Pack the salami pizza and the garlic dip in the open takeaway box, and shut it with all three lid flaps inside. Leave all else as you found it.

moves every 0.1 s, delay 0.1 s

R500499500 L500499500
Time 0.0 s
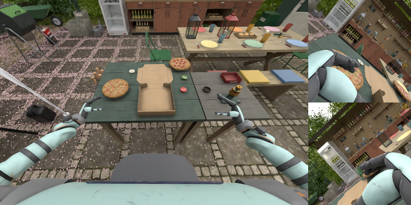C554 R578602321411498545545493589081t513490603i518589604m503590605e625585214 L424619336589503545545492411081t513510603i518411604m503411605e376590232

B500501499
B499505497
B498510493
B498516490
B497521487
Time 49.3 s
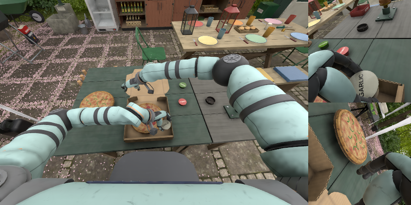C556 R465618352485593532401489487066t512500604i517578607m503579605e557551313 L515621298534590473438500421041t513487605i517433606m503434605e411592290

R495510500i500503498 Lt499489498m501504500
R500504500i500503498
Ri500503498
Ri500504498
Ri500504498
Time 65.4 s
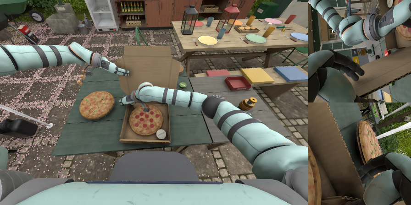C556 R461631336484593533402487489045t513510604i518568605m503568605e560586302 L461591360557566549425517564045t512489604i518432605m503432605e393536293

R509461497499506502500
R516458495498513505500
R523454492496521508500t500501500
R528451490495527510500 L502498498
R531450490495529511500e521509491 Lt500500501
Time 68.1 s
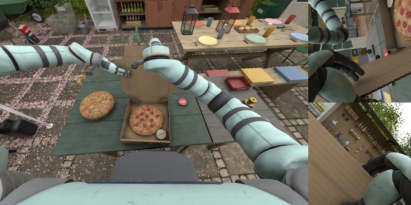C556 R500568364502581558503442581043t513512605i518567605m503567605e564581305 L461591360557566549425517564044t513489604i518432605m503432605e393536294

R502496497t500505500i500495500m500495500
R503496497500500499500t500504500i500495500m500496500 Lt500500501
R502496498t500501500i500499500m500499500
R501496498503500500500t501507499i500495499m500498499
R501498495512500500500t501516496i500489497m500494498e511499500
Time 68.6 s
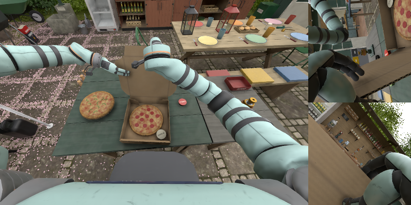C556 R501566364502581559502441581031t513517605i518561605m503561605e564581305 L461591360557566549425517564045t513490605i518432605m503432605e393536294

R502499493520500500500t501519495i500487497m500493498e518500499
R502500493524500499500t501512497i500492498m500495499e518501498
R501502493526500499500t499490503i500506502m500503502e516501497
R501503493527500499500t499487503i500508502m500505502e513501497
R501504493528500499500t499486502e510502497
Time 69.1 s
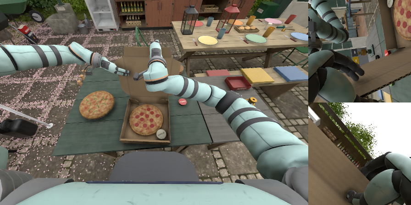C556 R501566362503551586502414551020t513525604i518559605m503557605e572581303 L461591360557566549425517564045t513490605i518432605m503432605e393536294

R501505494528500499500t499490501i499501500e506503498
R500505494526499499500e502503498
R501505495523500499500i499497500e499504498
R501504497518500499500t500495500i500495499
R501502498510500499500t500496500
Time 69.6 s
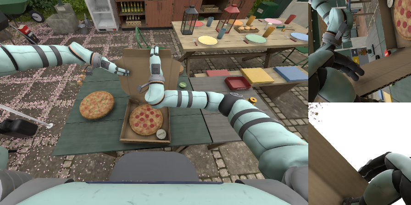C556 R501567360504509599500400509033t512517605i517565606m503561606e574583303 L461591360557566549425517564045t513490605i518432605m503432605e393536294

Rt501500500i500496499m500498499
R501500499t501507499i500495499m500497499
Rt501513498i500491499m500495499
Rt502519495i500487497m500493498
Rt501513496m500494498 Lt500499499
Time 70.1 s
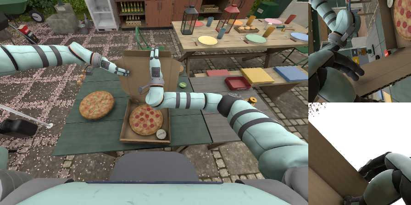C556 R501567359504501600499400501027t513522604i518563605m503559605e573583302 L461591360557566549425517564045t513490605i518432605m503432605e393536294

Rt499491502i500498500m500502500
Rt499486503m500504501
R501501499t499483503i500500501m501506501
R501504496501500500500t500488500i500503500m501510500
R501508492502500500500t500487500i500506500m501512500 Lt500500501
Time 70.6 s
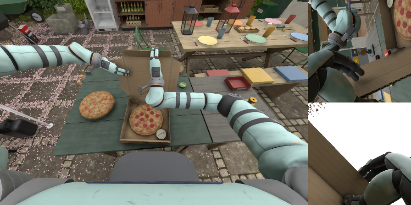C556 R501567359504501600499400501029t513520604i518563606m503560605e573583302 L461591360557566549425517564044t513489604i518432605m503432605e393536294

R501511489499500501500t500489500m500511500
R501513488494500501500t500491500
R501514488492500500500t500498500m500502499
R501512490492500500500t500502500i499492500m500498500
R501506496497500500500t500504500i499490500m500496500
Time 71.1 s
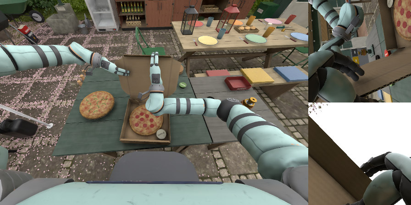C556 R501574354503508600500400508056t513507604i518575605m504574605e574589299 L461591360557566549425517564045t513489605i518432605m503432605e393536294

R501499502503500500500i499490499m499494500
R501491508i500491499m499494499e499491506
R502485512499501500500i500492499m500495499e499486508
R502478503493501500500i500493500m500497500e502488506
R501473490486499500500m500500501e504492504 Lt500500499
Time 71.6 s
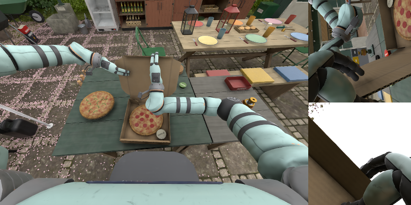C556 R501572356503508600500400508045t513510604i518567605m503568605e574586301 L461591360557566549425517564045t513490605i518432605m503432605e393536294

R504476483480495498500i500498500e511491503
R507483482476490495500e519486502
R508489485473486492500i500504501e525481502
R509493489472484491500i500505501e528475502 Lt500499501
R509495491471483491500e529468502
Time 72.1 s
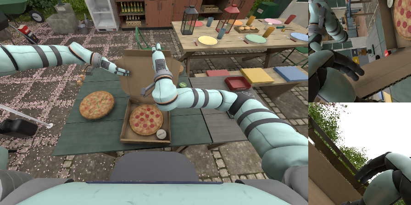C556 R503563349491551585485414550044t513510604i517565605m503568606e585576302 L461591360557566549425517564046t513490604i518432605m503432605e393536294

R508496492470482491500e528462502
R508496492470482490500
R508497492470482490500
R510499492473481491500
R512502493478480491500 Lt500498500
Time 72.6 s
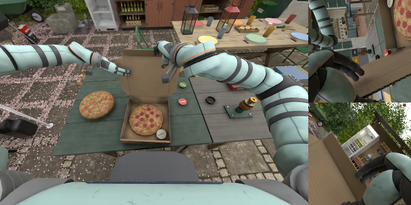C556 R506562344483587545453452574045t513510604i517568606m503568606e596558302 L461590360557566549425517564045t513490605i518432605m503432605e392536293

R518510497489475491500
R525520501500470491500
R529525503507467492500e521526479
R530527503509466493500e516527481
R530527503510466493500e511523484
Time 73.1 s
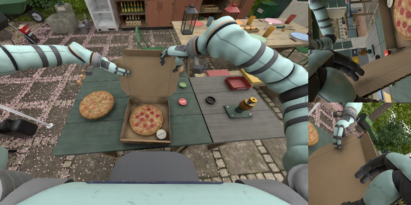C556 R517571343484596524415474545045t513510604i517568606m503568606e608559294 L461591360557566549425517564045t513489605i518432605m503432605e392536293

R529526503510467492500e506519489
R527525503510467492500e500516494 Lt500499499
R526524503511467494500
R520518506516471500500
R513512509521476507500
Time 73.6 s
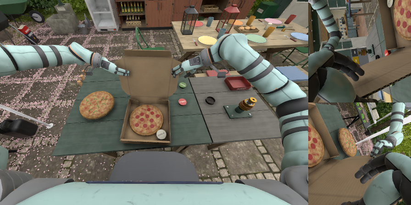C556 R533586346478593530403483481045t513510604i517568606m503568606e611570288 L461591360557566549425517564044t513489604i518432605m503432605e392536294

R509508512524479512500
R506506513525481514500
R500505515520485511500 Lt500500501
R493503516513491507500
R493500511506496503500
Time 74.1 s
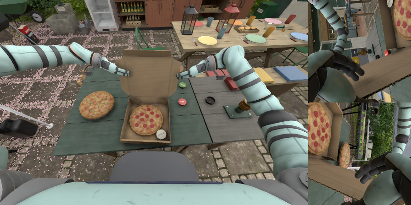C556 R536590354445568549423482439045t513510604i517568606m503568606e605584286 L461591360557566549425517564045t513489604i518432605m503432605e392536294

R497499503502499500500
hold
hold
R495499500t500502500i500498500m500498500 Li500502500m500501500
R488499502499501500500t500506500i500495500m500494500 L501499499t500500499i500505500m500505500
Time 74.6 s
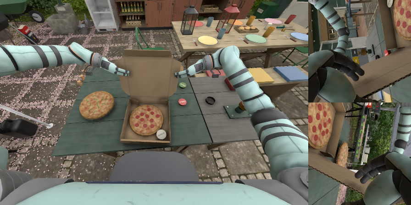C556 R534591357442563551426484435045t513510604i517568606m503568606e601585288 L461591360557566549425517564045t512490605i518432605m503432605e392536294

R483499503498502500500i500495500
R481500503499503499500t500505500i500494500m500494500 L501499499i500505500m500505500
R485499501499503499500t500504500 L501499500i500505500m500505500
R491498498500505499500t500501500m500499500 L500499500501499500500t500494500i500503499m500501500
R496497496500510498500t500507499i500495499m500497499 L500498498501493502500t501487499i500506498m500501499
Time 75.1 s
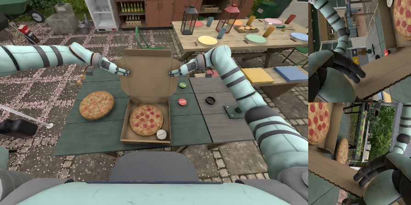C556 R526591359444565551423483438032t513516604i517561606m503561606e598586290 L461591360557566549425517564040t512491604i518439605m503438605e393536294

R498497494500516496500t501508499i500495499 L501497495500486504500t501480498i500509498m500503499
R498497493500521494500t501510499i500495499m500496499 L502497493500480506500t501481497i500509498m500505498
R497497493500524493500t501510498i500496499m500495499 L504497493500476507500t501483497i500509498m500510498
R496498494500525494500t501511498i500497499 L505497494500475507500t501484496m500510498
R496498495500525494500t501512498i500497499m500494499e501498501 L506497494501474507500i500504499
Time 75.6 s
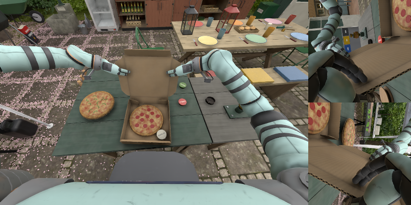C556 R525591357473570567405492470026t513519604i517554604m504561605e604586286 L461591359532570564407509536019t513477603i518451602m504439604e388528287

R495498495500525493500t501510498m500495499e494499506 L507497495501474507500t501491498i500501500m500507499
R494498495500525493500t501506499i500501500m500496499e488500510 L507497495500475506500t501498500i500498501m500503500
R494497496500524494500t501502500i500502501m500498500e483501513 L506497495500476506500t501502501i500495502m500500501
R494497497500522495500t501500500i500504501m500500501 L506497496501478506500t501504501i500494502
R495497498500518496500t501499501i500504501m499501501 L505497497501483506500t501504502i500495502m500498502
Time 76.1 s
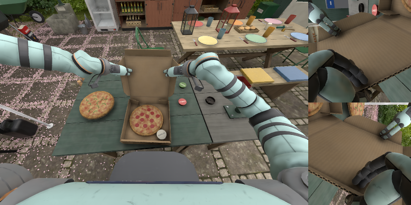C556 R523590355512571570401503514021t512522603i517554604m504557604e598585291 L462590357493571570400498492015t512475603i518450603m504446603e399511290

R496497498500513496500t501499501 L504497497500487505500t501503501i500496501m500497502
R497497498500507497500i500503501m499502501
Rt501501500 Lt501499500
Lt501499500i500499500m500497501
Ri500501500m500503501
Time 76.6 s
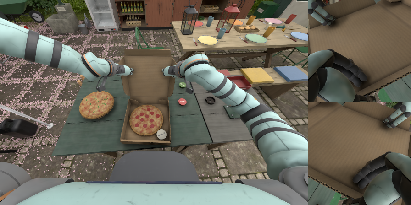C556 R522590354525570567405507529029t512516605i517558605m503557604e594585293 L463590356479570568403493477025t511483604i518445605m504445604e405506291

Rt501503500 Li500499501
Rt501505499i500500499m500501500
Rt501507499i500498499 L501498499500499500500
R499499499t501508499 L502498498t501497500i500499500
R495499498499498500500t501504499i500502500m500503500 L506498497499502500500t501499500i500496500m500495501
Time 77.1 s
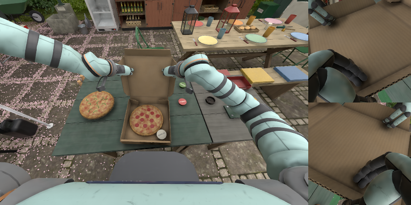C556 R522590354526570567405507529031t512515604i517558605m503558605e594585293 L463590356479570568403493477028t511485604i518444606m504444605e405506291

R490498496498495501500t501499500i500507501m500507501 L509497496498505499500t501502500i500492500m500491501
R488497493498490503500t501497500i500510501m500509501 L511497493498509497500t502502500i500490500m500490500
R488497490498485504500t501499500 L511496489498514496500i500492500m500492500
R490497484499480505500i500505500m500504500 L509496483499520495500
R493497479500477505500t502505501 L505496478500524494500t502495500
